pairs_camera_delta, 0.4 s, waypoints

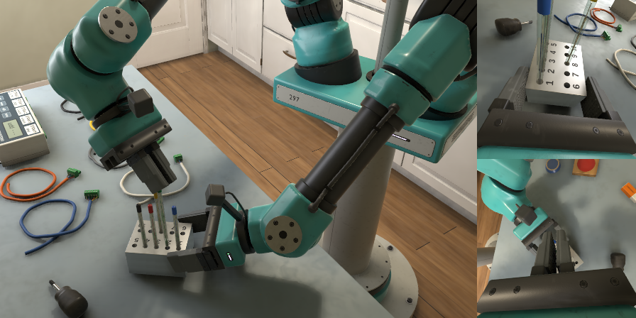R -110 30 664, 55 83 8, -62 47 -63, 6. L -90 136 771, -95 20 26, 10 -59 80, 75. Camera 606, 0 -81 -59

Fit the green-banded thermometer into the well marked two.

R: position x=+0 y=+8 z=+6 grip=-6 | L: position x=+0 y=+0 z=+0 rotation rx=+0.1 ry=-0.1 rz=+0.0 grip=-10
